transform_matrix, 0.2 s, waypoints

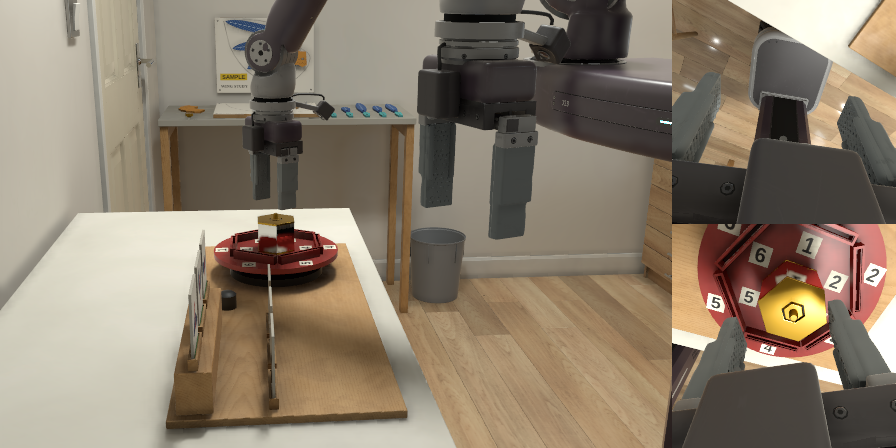R 362 -506 138, 0 1 -100, 20 -98 -1, 66. L 404 89 273, 0 0 -100, 0 -100 0, 94. Base. Camera 771 620 444, -40 -87 -28, -91 41 1
right matrix: 0.981 0.196 0.002 0.362 0.196 -0.981 0.007 -0.506 0.004 -0.007 -1.000 0.138; gripper: 0.066
left matrix: 1.000 0.000 -0.002 0.404 0.000 -1.000 0.002 0.089 -0.002 -0.002 -1.000 0.273; gripper: 0.094
base: 0.000 0.000 0.000

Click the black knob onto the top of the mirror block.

right matrix: 0.980 0.197 0.000 0.399 0.197 -0.980 0.010 -0.469 0.002 -0.010 -1.000 0.156; gripper: 0.056
left matrix: 1.000 0.000 -0.001 0.404 0.000 -1.000 0.001 0.089 -0.001 -0.001 -1.000 0.273
